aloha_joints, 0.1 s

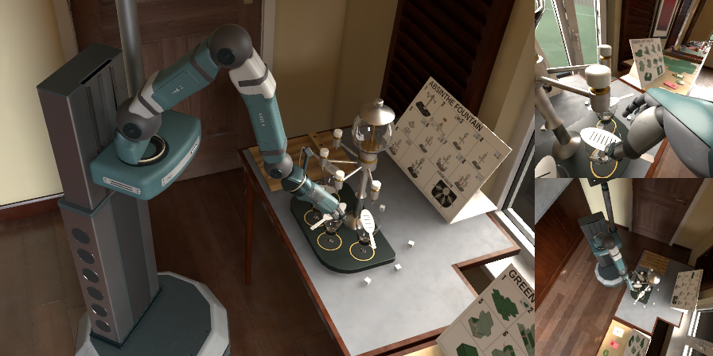R joints -14 39 127 -31 50, 561 160 185, 17 52 -84, 91 -40 -6, 38, tips 15 11 124, 16 84 125, 7 43 74. Torso joints 706. Base. Camera 837 -1051 1415, -27 69 -67, 92 40 4
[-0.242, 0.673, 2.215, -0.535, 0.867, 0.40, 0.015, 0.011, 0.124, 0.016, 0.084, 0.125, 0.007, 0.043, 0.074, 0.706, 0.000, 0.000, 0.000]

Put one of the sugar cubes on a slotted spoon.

[-0.211, 0.667, 2.200, -0.506, 0.863, 0.24, 0.015, 0.022, 0.124, 0.016, 0.072, 0.125, 0.007, 0.043, 0.074, 0.706, 0.000, 0.000, 0.000]
